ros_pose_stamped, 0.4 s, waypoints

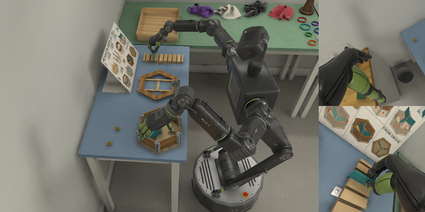R 472 -644 927, 0 0 -100, 98 -18 0, 2, tips 15 38 124, 24 55 125, 6 55 125, -10 40 65, -21 39 58. L 523 339 1287, -1 0 -100, -100 0 1, 96, tips 15 12 123, 21 -106 124, 4 -106 125, -13 -107 122, -28 -104 102. Base. Camera 549 1027 2207, -4 -67 -75, -100 9 -3
right_pose: {position: {x: 0.4717, y: -0.6439, z: 0.9269}, orientation: {x: -0.769, y: -0.639, z: 0.001, w: 0.001}}
right_gripper: {position: 0.0025}
right_thumb: {thumb_x: 0.0151, thumb_y: 0.0376, thumb_z: 0.1241}
right_index: {index_x: 0.0239, index_y: 0.0549, index_z: 0.1254}
right_middle: {middle_x: 0.0060, middle_y: 0.0553, middle_z: 0.1249}
right_ring: {ring_x: -0.0098, ring_y: 0.0399, ring_z: 0.0647}
right_little: {little_x: -0.0213, little_y: 0.0387, little_z: 0.0584}
left_pose: {position: {x: 0.5233, y: 0.3388, z: 1.2870}, orientation: {x: 0.707, y: -0.707, z: -0.006, w: 0.003}}
left_gripper: {position: 0.0960}
left_thumb: {thumb_x: 0.0151, thumb_y: 0.0120, thumb_z: 0.1231}
left_index: {index_x: 0.0211, index_y: -0.1057, index_z: 0.1242}
left_middle: {middle_x: 0.0040, middle_y: -0.1062, middle_z: 0.1253}
left_ring: {ring_x: -0.0125, ring_y: -0.1069, ring_z: 0.1215}
left_little: {little_x: -0.0281, little_y: -0.1044, little_z: 0.1022}
base: {forward: 0.0000, left: 0.0000, turn_left: 0.000}

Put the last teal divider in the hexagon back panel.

right_pose: {position: {x: 0.4716, y: -0.6419, z: 0.9746}, orientation: {x: -0.769, y: -0.639, z: 0.001, w: 0.001}}
right_gripper: {position: 0.0000}
right_thumb: {thumb_x: 0.0161, thumb_y: 0.0462, thumb_z: 0.1214}
right_index: {index_x: 0.0229, index_y: 0.0499, index_z: 0.1234}
right_middle: {middle_x: 0.0059, middle_y: 0.0517, middle_z: 0.1231}
right_ring: {ring_x: -0.0097, ring_y: 0.0398, ring_z: 0.0605}
right_little: {little_x: -0.0199, little_y: 0.0397, little_z: 0.0542}
left_pose: {position: {x: 0.5231, y: 0.3386, z: 1.2870}, orientation: {x: 0.707, y: -0.707, z: -0.005, w: 0.004}}
